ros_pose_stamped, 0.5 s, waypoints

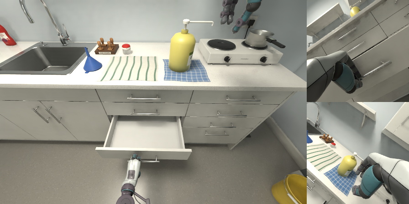R 701 -257 1215, 17 3 -99, 97 16 17, 39, tips 21 28 153, 30 88 155, 6 88 154. L 494 95 524, 62 -3 -78, -78 0 -62, 5, tips 21 -39 153, 27 -65 154, 7 -65 154. Base. Head 0 46. Camera 238 0 1316, 69 0 -72, 0 -100 0
right_pose: {position: {x: 0.7011, y: -0.2567, z: 1.2151}, orientation: {x: 0.643, y: 0.761, z: 0.066, w: 0.054}}
right_gripper: {position: 0.0395}
right_thumb: {thumb_x: 0.0212, thumb_y: 0.0281, thumb_z: 0.1530}
right_index: {index_x: 0.0297, index_y: 0.0879, index_z: 0.1546}
right_middle: {middle_x: 0.0059, middle_y: 0.0880, middle_z: 0.1542}
left_pose: {position: {x: 0.4944, y: 0.0948, z: 0.5236}, orientation: {x: -0.662, y: 0.672, z: -0.243, w: 0.224}}
left_gripper: {position: 0.0054}
left_thumb: {thumb_x: 0.0208, thumb_y: -0.0391, thumb_z: 0.1530}
left_index: {index_x: 0.0270, index_y: -0.0646, index_z: 0.1538}
left_middle: {middle_x: 0.0073, middle_y: -0.0653, middle_z: 0.1544}
base: {forward: 0.0000, left: 0.0000, turn_left: 0.000}
head: {pan: 0.001, tilt: 0.803}

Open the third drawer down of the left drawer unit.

right_pose: {position: {x: 0.7006, y: -0.2564, z: 1.2159}, orientation: {x: 0.643, y: 0.761, z: 0.066, w: 0.055}}
right_gripper: {position: 0.0398}
right_thumb: {thumb_x: 0.0211, thumb_y: 0.0278, thumb_z: 0.1531}
right_index: {index_x: 0.0297, index_y: 0.0881, index_z: 0.1547}
right_middle: {middle_x: 0.0060, middle_y: 0.0887, middle_z: 0.1540}
left_pose: {position: {x: 0.4010, y: 0.0982, z: 0.5233}, orientation: {x: -0.673, y: 0.678, z: -0.216, w: 0.202}}
left_gripper: {position: 0.0000}
left_thumb: {thumb_x: 0.0253, thumb_y: -0.0742, thumb_z: 0.1389}
left_index: {index_x: 0.0289, index_y: -0.0440, index_z: 0.1439}
left_middle: {middle_x: 0.0071, middle_y: -0.0529, middle_z: 0.1479}
head: {pan: 0.003, tilt: 0.802}
